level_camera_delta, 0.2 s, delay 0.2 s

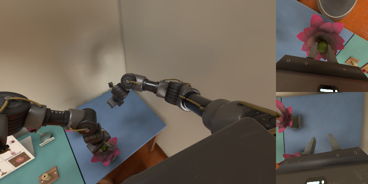R -157 670 461, -32 91 28, 65 0 76, 44. L -198 737 208, 0 100 0, -65 0 -76, 29. Base. Head -24 50. Camera 1636, 0 77 64, 100 0 0

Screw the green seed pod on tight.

R499500501500500500500 L500503500500501500515 B500500500 E500500
